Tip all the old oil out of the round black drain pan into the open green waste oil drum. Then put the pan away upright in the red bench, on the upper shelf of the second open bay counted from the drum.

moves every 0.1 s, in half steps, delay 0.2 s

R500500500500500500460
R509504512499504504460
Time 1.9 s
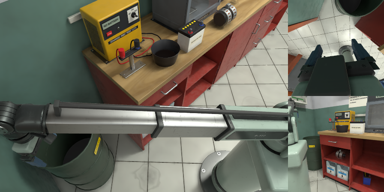C553 R405652307500600500505500600094e429602309

R524508531498508509460
R542512553497514513460
R556516568498520516466
R566516581498524516500
R568514585499524514500
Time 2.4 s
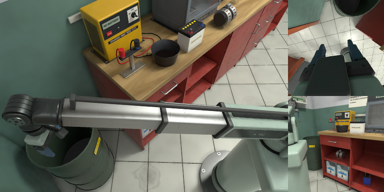C553 R411654314493600499512502599066e436604315

R569512587500524513500
R571512585500524510500
R573512589499524507500
R574510588501524506500
R574510588501524506500
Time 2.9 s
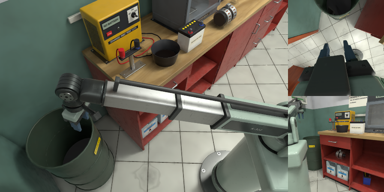C553 R430657337481598501533506594046e462609334

R574510588501524506500
R575510589502526504500
R575508586500526503500
R574508588500524503500
R572508586502524504500
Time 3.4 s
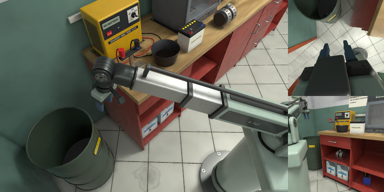C553 R449660360477597506553507584046e483612352

R574510588504524505500
R572510586504524505500
R575510589504524505500
R574510588504524505500
R574510588504524505500
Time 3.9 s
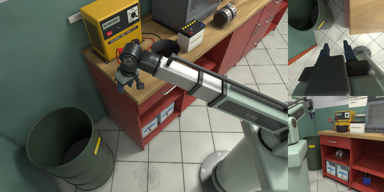C553 R469662383475596512570509571046e504616369

R574510588504524505500
R575510589504526505500
R574510588504526505500
R574508588504524505500
R574508588505524504500
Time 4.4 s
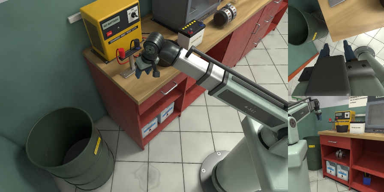C553 R489665407473594521584512553046e523620384

R574508588505524504500
R574510588505524504500
R575510586505526504500
R574510588505526504500
R574510588505524504500
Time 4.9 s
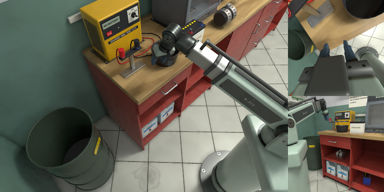C553 R508667430475592529593514534046e540623399

R574510588504524501500
R575510589504524501500
R575510589506524502500
R574510585506524502500
R569512581506524502500
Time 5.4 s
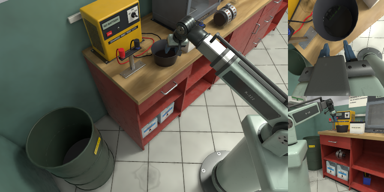C553 R528670454480590538598516513046e555626414

R557510570504520501500
R542508550504514501500
R527504531502510501500
R512502514
hold
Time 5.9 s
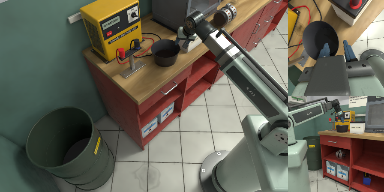C553 R543673471485589544598518497046e566630427

hold
hold
hold
R498518503
R494540508
R490562513
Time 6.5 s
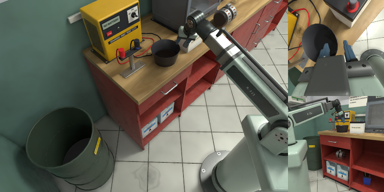C553 R544673473486589544598518495046e567630428

R489572514
R489570514
R490560513
R491548511
R494532508
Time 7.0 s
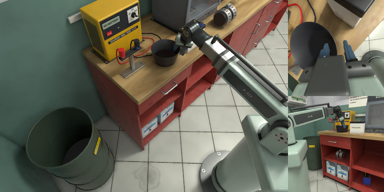C553 R542689476486589544598518495046e565642431

R496518505
hold
hold
R501498498500502500460
R501500498500502500460
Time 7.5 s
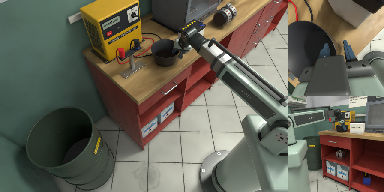C553 R541696478486589544598518495046e564649433

R500500500500500500460
hold
hold
R500500500500500500463
hold
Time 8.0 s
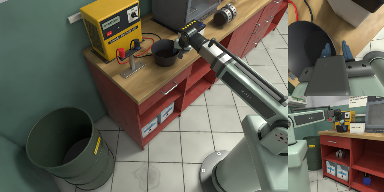C553 R541695477486589544598518495033e564649432

hold
hold
hold
R500498500
R500488500
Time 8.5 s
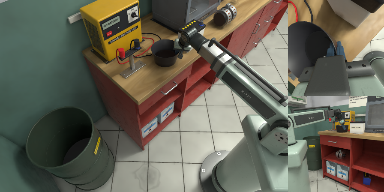C553 R541695478486589544598519494010e564649433

R500474500
R501460498
R500452500
R500450500502500501500
R500462500
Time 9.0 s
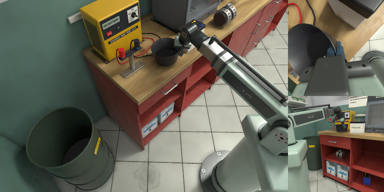C553 R541689477487589544598517495010e563645433

R500478500
hold
R500498500
R498498499500500503500
R498498496
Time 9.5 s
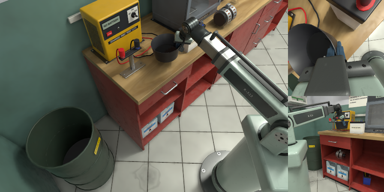C553 R541683477487589545598517495010e563638433

R501492476501492506500
R501488453499484507500
R491484427500476510500
R474484409500470510500
R453490403499468507500
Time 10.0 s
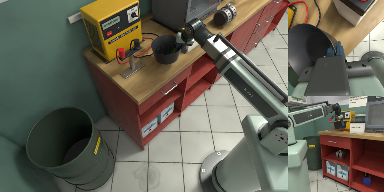C553 R541681471481588543598520503010e566638428

R435496404499468504500
R422498412499470504500
R412498417499470504500
R405500427499472502500
R398500429499474502500
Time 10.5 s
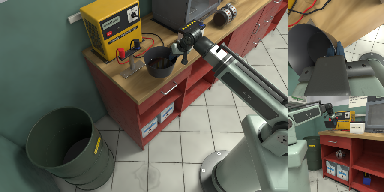C553 R525680446466587535592524530010e563637410

R401498436499476502500
R397496438498476503500
R394496444498476503500
R394498448499476502500
R394500454499478502500
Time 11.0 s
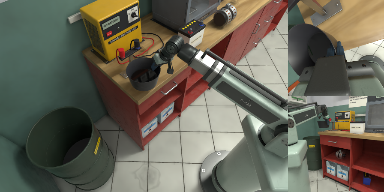C553 R499680428458587526583524550010e545637400

R391502458499478502500
R389506464499478502500
R389510470499480502500
R387514476499480502500
R388516481499482502500
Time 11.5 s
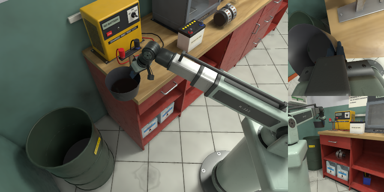C553 R470681417454587518571524566010e521637396

R389522487499482502500
R389528493500482500500
R391530497500482500500
R389536500501482498500
R395538502504482498500
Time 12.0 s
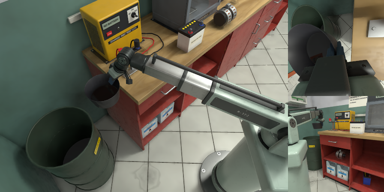C553 R440688413453587511559523578010e493641397

R395542502507482498500
R396544503508480496500
R399546503509480495500
R394546504513480493500
R397542506518482493500
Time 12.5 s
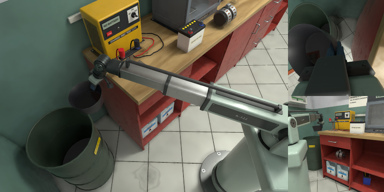C553 R412699414455589508545515588010e464650400

R395542512522484492500
R398534514527488491500
R409520516531492489500
R427504512534494489500
R451486505534498489500
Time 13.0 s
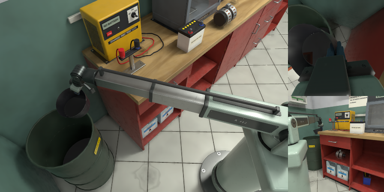C553 R384710417461589522533491594010e434659398

R477472497533500490500
R490464490530500490500
R497466488527500491500
R497470485526500492500
R497474485526500492500
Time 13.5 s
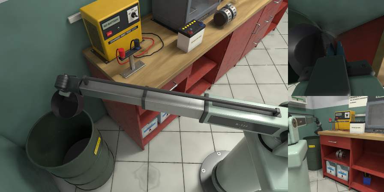C553 R375706417469582548528459587010e417660385

R496478482525500491500
R495478481525502491500
R493478479523500493500
R493480477523500493500
R493482477525500491500
